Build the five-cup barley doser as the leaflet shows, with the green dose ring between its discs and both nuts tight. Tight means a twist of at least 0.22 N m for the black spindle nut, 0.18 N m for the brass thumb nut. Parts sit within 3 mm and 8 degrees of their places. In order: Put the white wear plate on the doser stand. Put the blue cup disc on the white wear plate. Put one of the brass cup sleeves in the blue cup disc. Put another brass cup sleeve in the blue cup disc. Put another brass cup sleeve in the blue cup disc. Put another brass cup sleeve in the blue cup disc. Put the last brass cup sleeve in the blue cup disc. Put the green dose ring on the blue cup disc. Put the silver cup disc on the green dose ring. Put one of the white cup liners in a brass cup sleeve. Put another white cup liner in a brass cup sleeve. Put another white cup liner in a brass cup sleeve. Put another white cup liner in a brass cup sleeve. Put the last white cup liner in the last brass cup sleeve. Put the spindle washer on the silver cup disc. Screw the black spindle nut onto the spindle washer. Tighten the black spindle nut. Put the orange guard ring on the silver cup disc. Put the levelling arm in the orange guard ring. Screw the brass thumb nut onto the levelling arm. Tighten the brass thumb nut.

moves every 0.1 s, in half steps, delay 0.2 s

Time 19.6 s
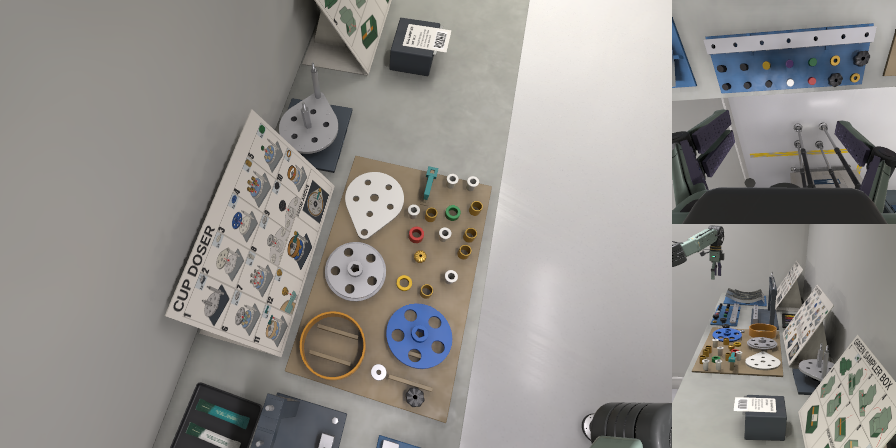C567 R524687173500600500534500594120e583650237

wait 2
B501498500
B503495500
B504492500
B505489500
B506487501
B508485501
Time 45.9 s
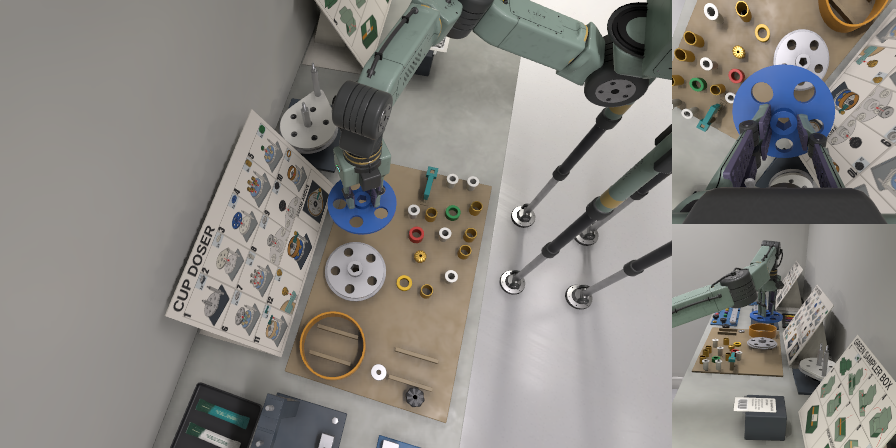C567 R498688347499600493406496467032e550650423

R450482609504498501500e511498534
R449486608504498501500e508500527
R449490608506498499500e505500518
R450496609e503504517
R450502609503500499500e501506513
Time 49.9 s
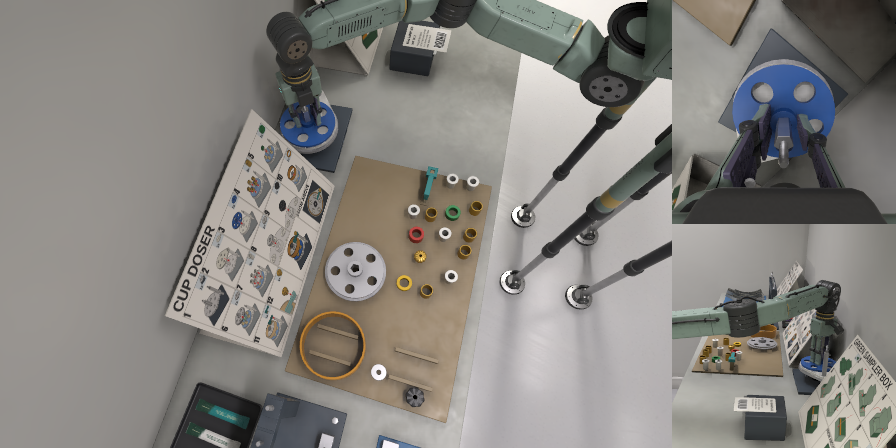C567 R469716408500600500407500464032e552667443

hold
hold
hold
R500480500
R503456499
R507426493500502500500
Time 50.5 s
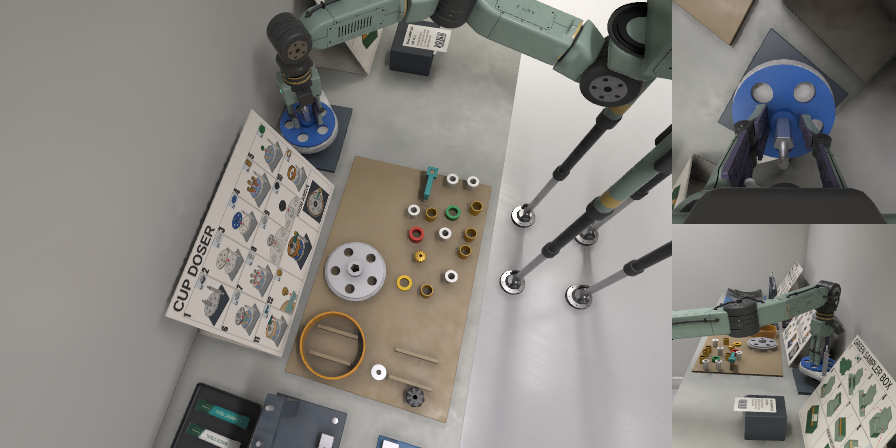C567 R469716408500600500407500464041e552666443

R515406486500506500500e507450483
R533400472500520500500e513444492
R555406455500538500496e519446503
R572434440500560500500e525456517
R583464431501578498500e529462522
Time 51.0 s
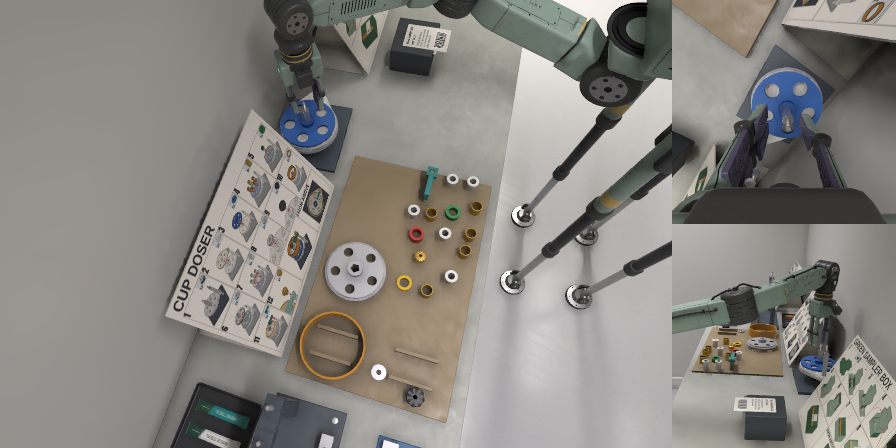C567 R475694404500600500403500475040e555654441

R587492429499584497500e527468521
R588510427498588499500e524472518
R587524429498588499500e516486516
R584532429499588497500e503504509
R583542431498588496500e497514508
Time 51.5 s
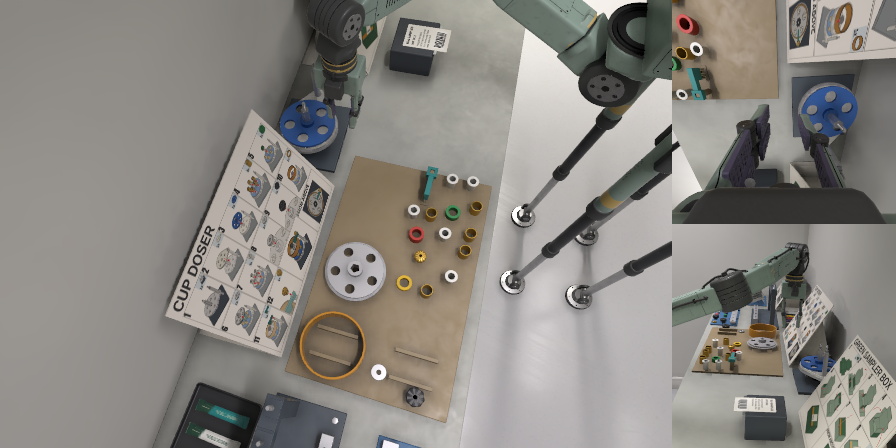C567 R497688385499600501412498547037e562646447

R587550429497588498500e491520503
R587556429498588499500e482532498
R585562427498586499500e481528489
R583570428498582499500e475536483
R581570434498576499500e472536476
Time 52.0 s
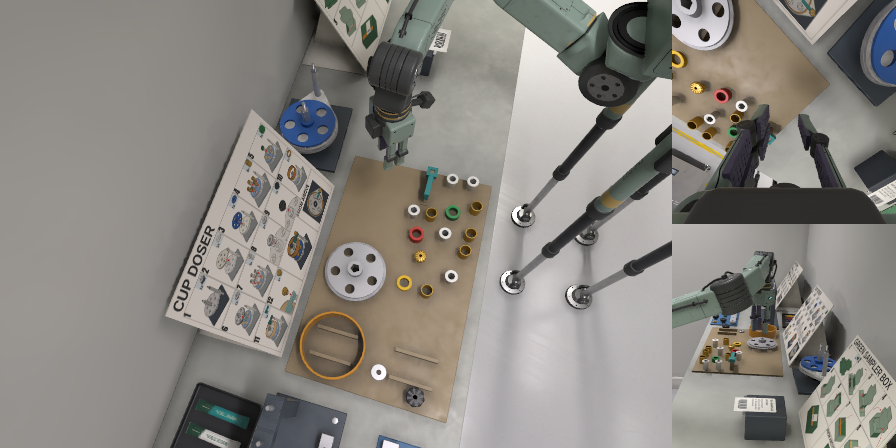C567 R520701366499600501473499596037e559651446

R572572440498562499500e477520473
R560570451498546499500
R539556468498524499500
R521540483498508499500
R507520493498502499500
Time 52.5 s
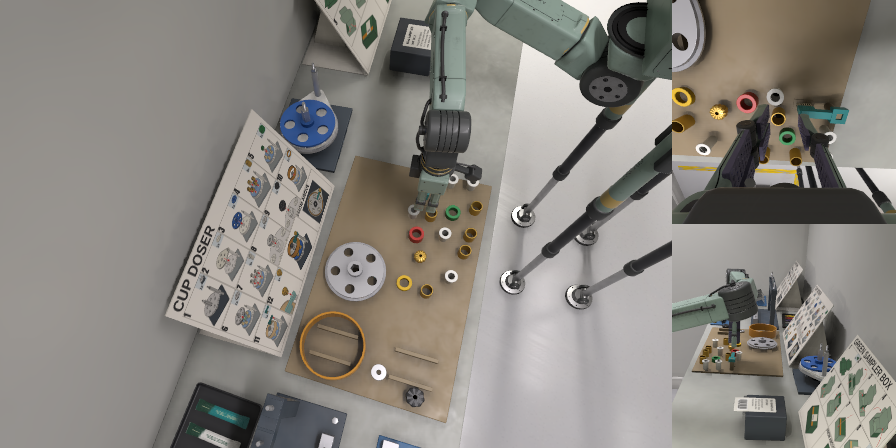C567 R538718352499600501526499596037e554655440

hold
hold
hold
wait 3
R502514501
R502530501
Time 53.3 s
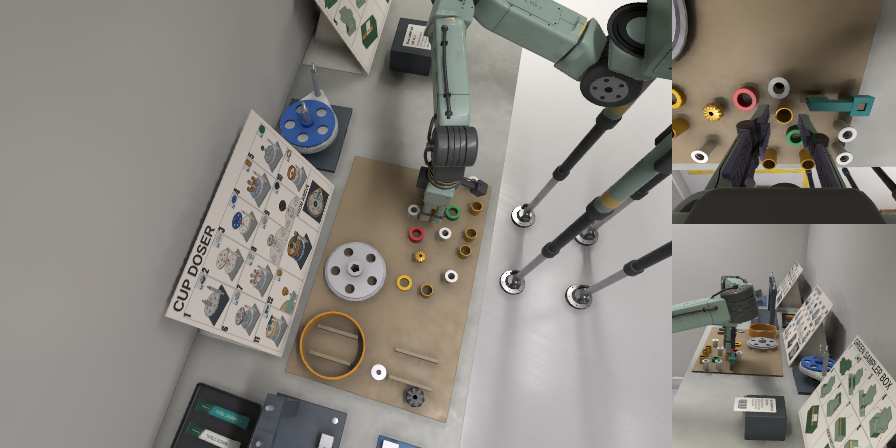C567 R540723350500600500530500595037e553657439

R500534500
R500528500
R500516500
R500506500
hold
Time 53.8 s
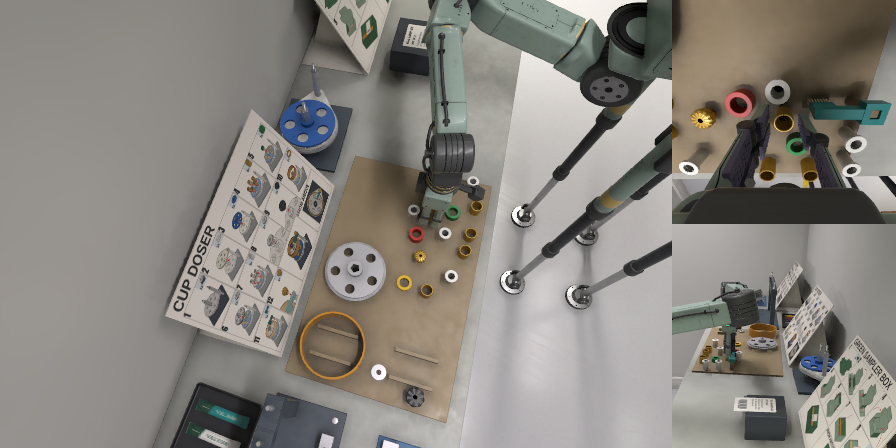C567 R541730350500600500530500595037e552661439

R500500500500500500480
hold
hold
hold
hold
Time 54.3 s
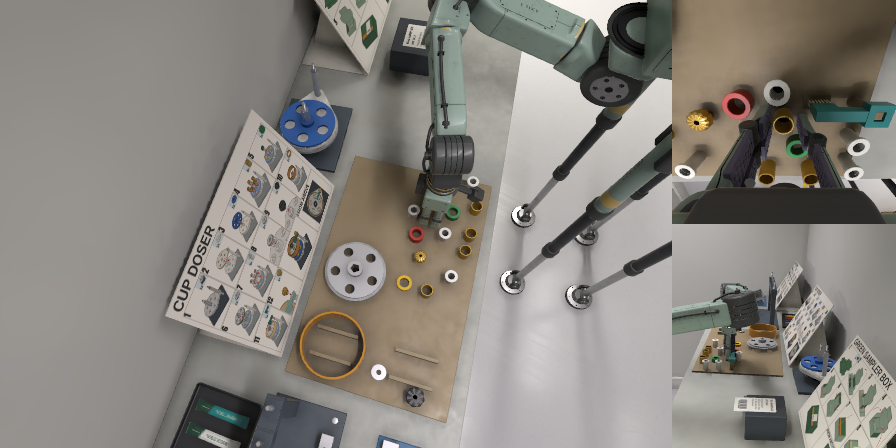C567 R540730350500600500530500595029e552661439

hold
hold
hold
R500480500500500500490e504484501
R498456503e509474501
R489428509e514468507
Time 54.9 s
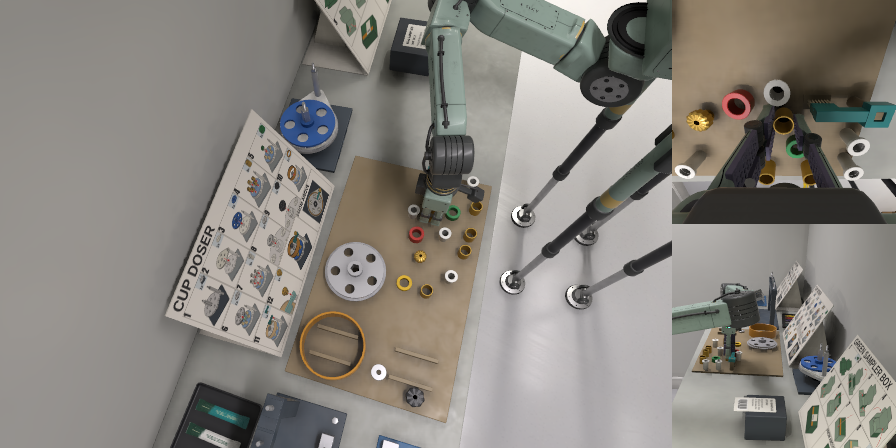C567 R540730350500600500530500595024e552661439

R477410520e520464513
R455410537e523470523
R436420556e523480530
R420444569501498498500e520490531
R412464576
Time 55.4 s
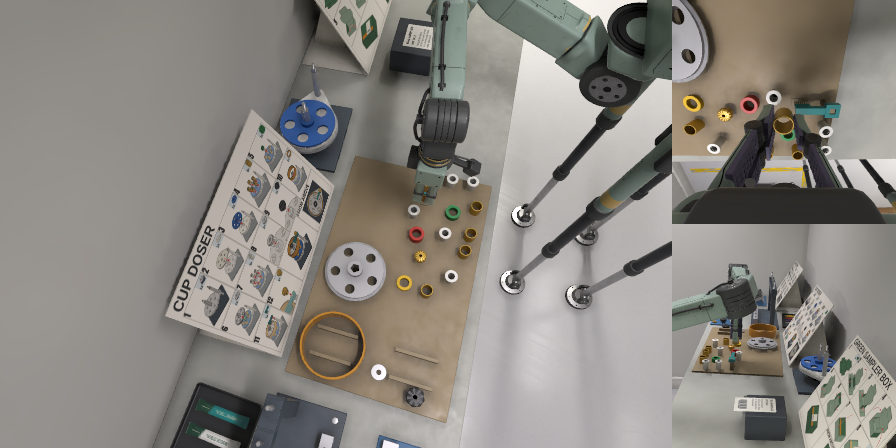C567 R533709356500600500530500595024e556653442

R406482581502498501500
R406494581
R406506581502498501500e503516514
R403514582e499518509
R403522582501498503500e495520504
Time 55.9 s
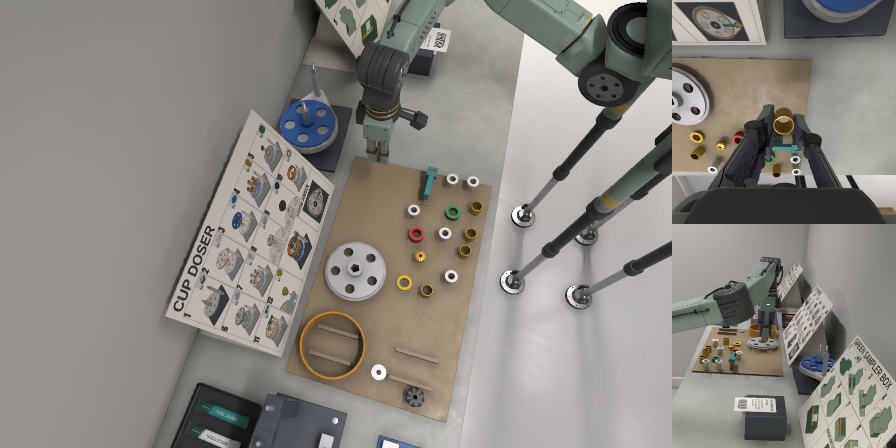C567 R507702379501600500528500596024e560655450

R407528580501498503500e491522499
R415532573e487524494
R426532563502498501500e486522488
R447530546
R467524528
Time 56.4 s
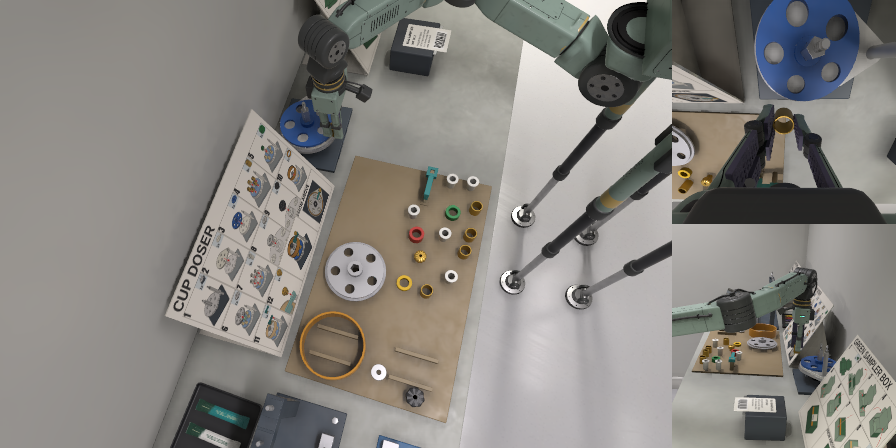C567 R483709399501600500527500596024e557661449

R486514510
hold
hold
hold
hold
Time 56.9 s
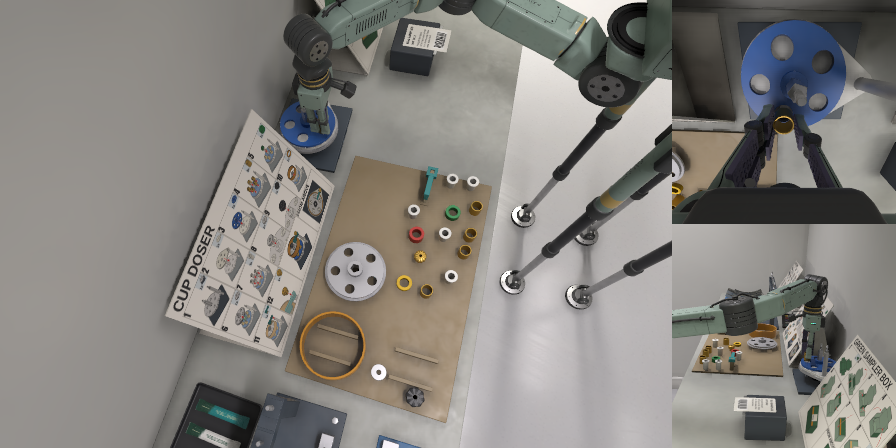C567 R479712403500600500526500596024e556663448

R498500499
hold
R500500500
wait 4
R500502500
R500506500
R500508500
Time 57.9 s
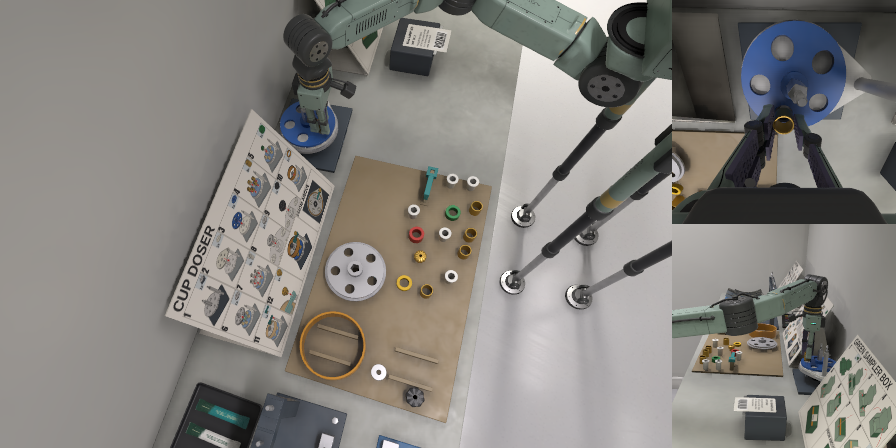C567 R479712403500600500526500596024e556663448

R499508502
R500508500
R500508500
R500508500
R500506500
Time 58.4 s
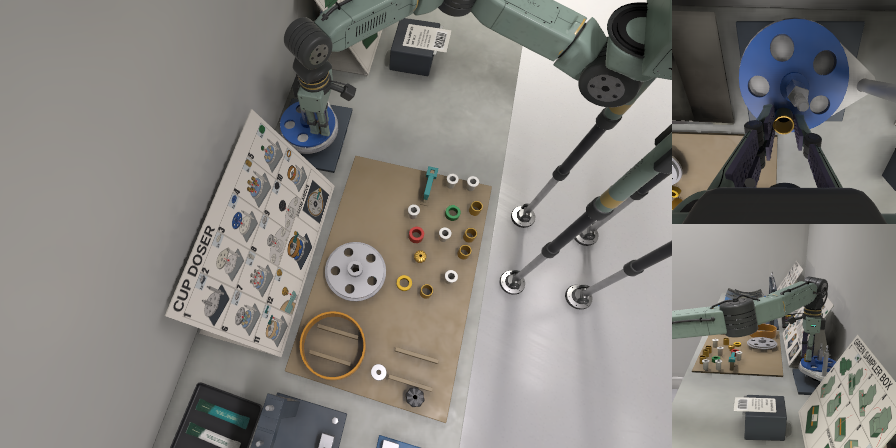C567 R479714403500600500526500596024e556664448

hold
hold
R500502500500500500510
R500502500500500500508
hold
hold
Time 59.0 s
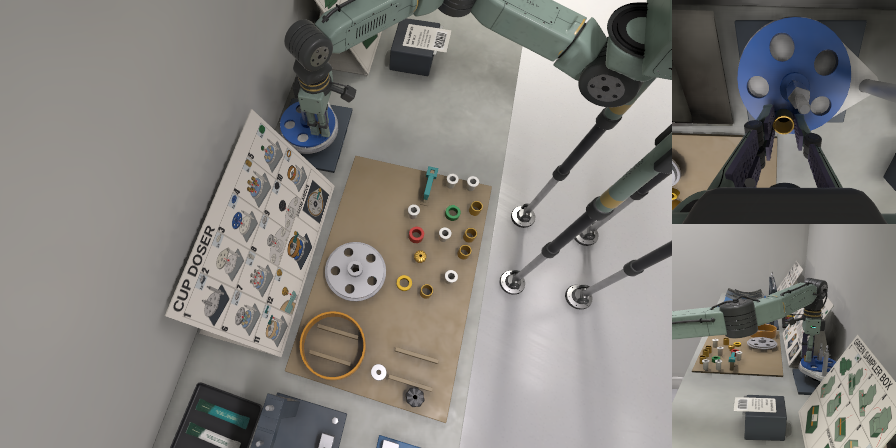C567 R479715403500600500526500596024e556665449

hold
hold
R500478500
R503458499
R514450493e508470498
R531452482
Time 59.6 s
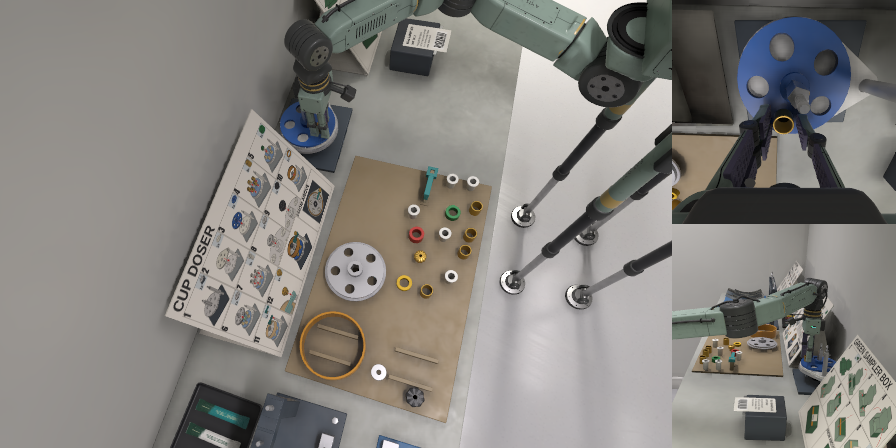C567 R479712403500600500526500596032e556663448

R560464466
R588482449500498500504e526482532
R606498439e528484533
R610508437e523490527
R611516435499498497500e517496521
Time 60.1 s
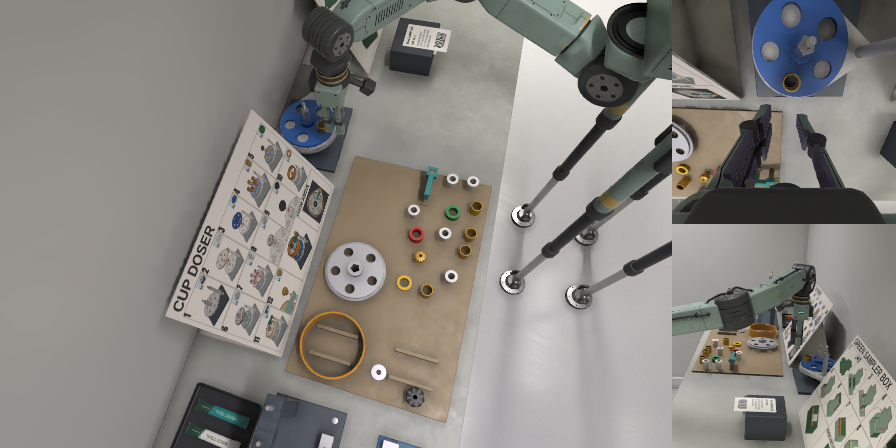C567 R494703394499600501526500597035e562657454

R614522435e513494513
R614526435498498499500e507496507
R613526434498498499500e501496498
R608528438499498497500e494496491
R610532437e488496482
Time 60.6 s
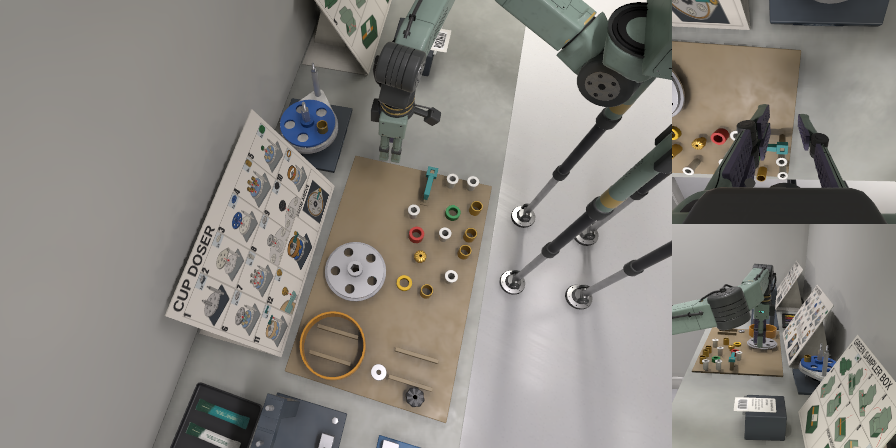C567 R524708377499600501524500597036e565655457

R609534436497498498500e484496474
R609534436e478498465
R604534440499498497500e470500455
R592534446499498497500e459528450
R565530462e465536462
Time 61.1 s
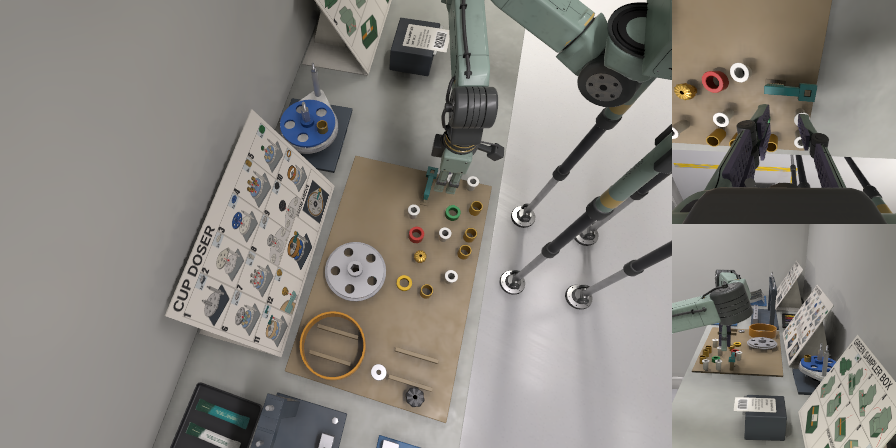C567 R554717360499600500523500597036e559653449

R540522476
R519512489
hold
hold
hold
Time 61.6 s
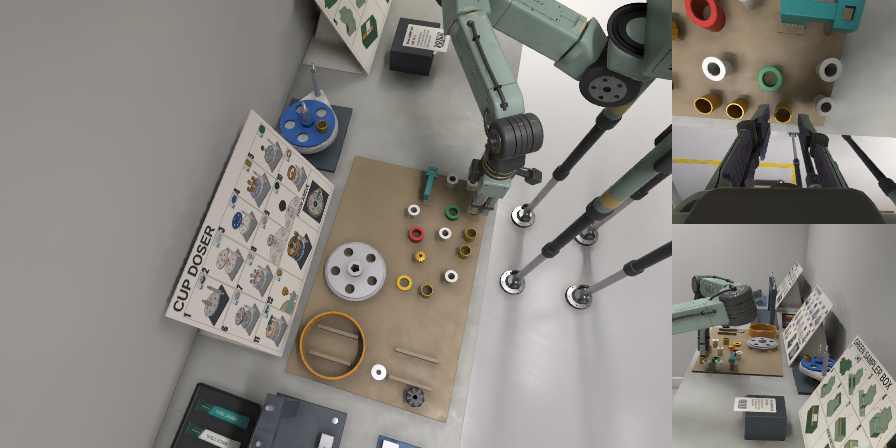C567 R566723353500600500522500598036e554658442

hold
hold
hold
R499516497
R499530497
R500534500
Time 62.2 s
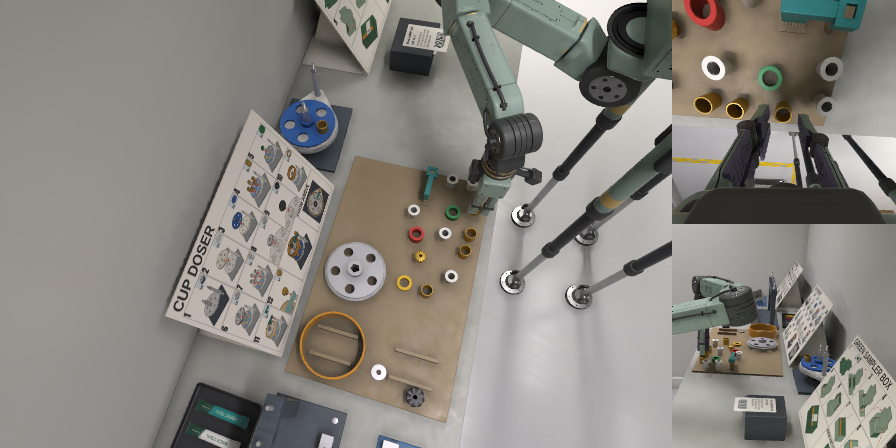C567 R566724353500600500522500598036e554658442

R500528500
R500516500
R500506500
hold
hold
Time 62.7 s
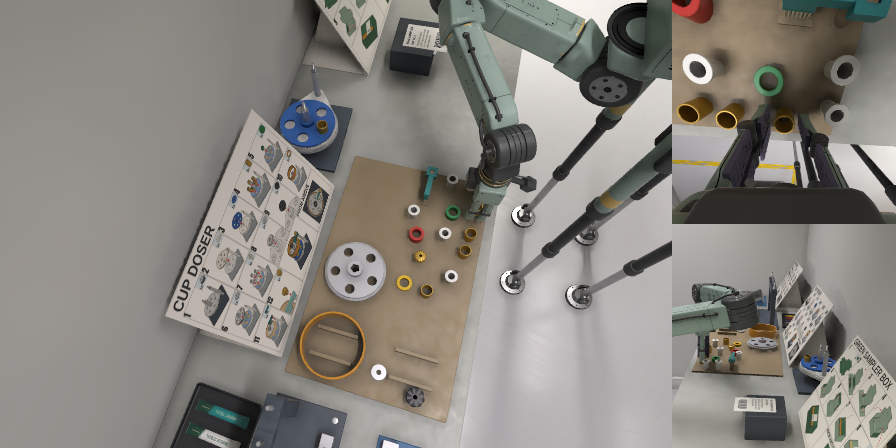C567 R566730353500600500522500598036e553661442

R500500500500500500480
hold
hold
hold
hold
hold
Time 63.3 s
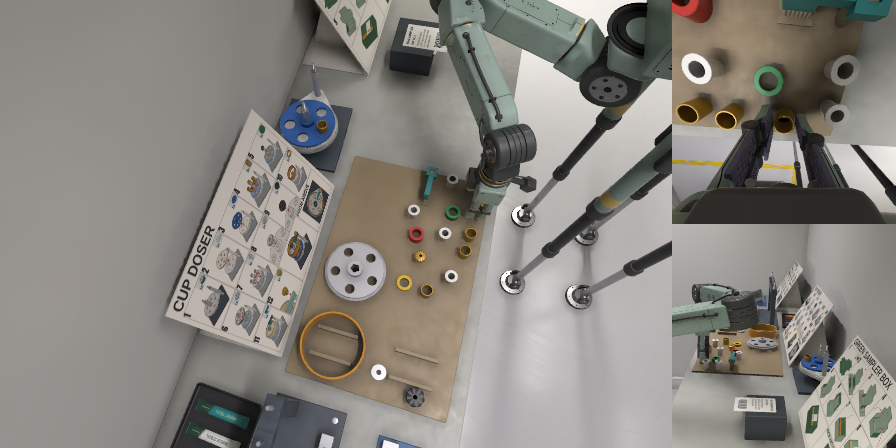C567 R566730353500600500522500598025e553661442

hold
hold
R500480500
R499460502
R489442505
R475432512
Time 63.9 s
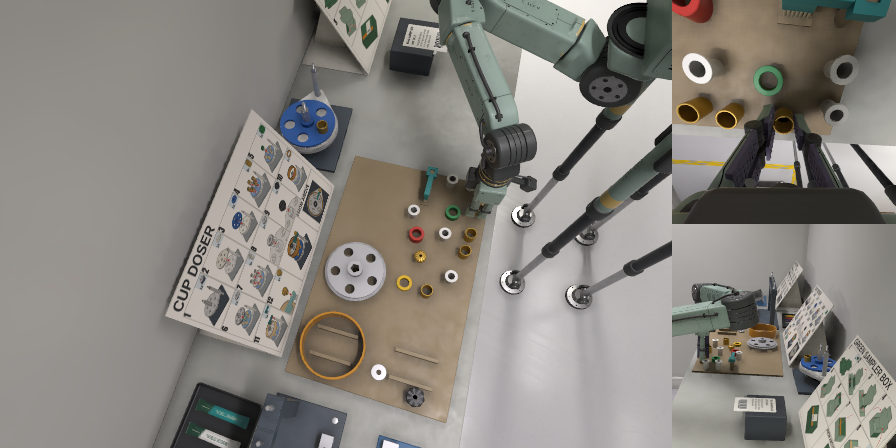C567 R566727353500600500522500598024e554660442

R452426525e524474526
R429424537
R415428544
R408434546
R407440548502502501500
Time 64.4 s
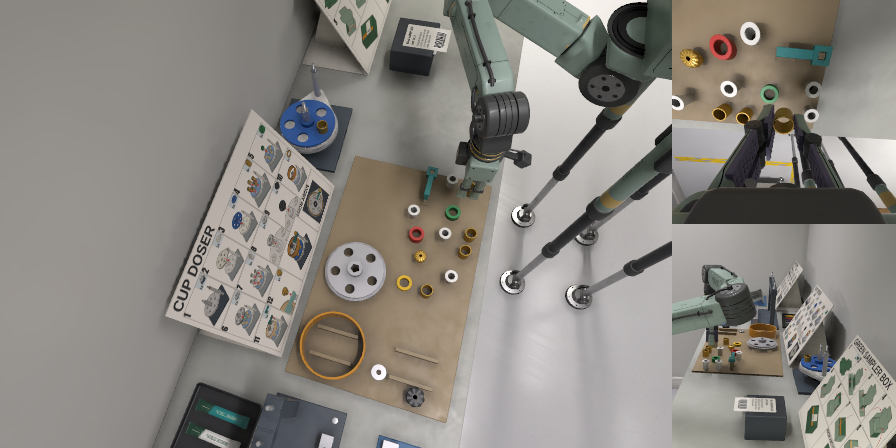C567 R554708359501600499522500598024e560655450

R400442551e514486512
R399446552e509486504
R399452552e502490497
R398456551501502503500e498492492
R396460550e494490484
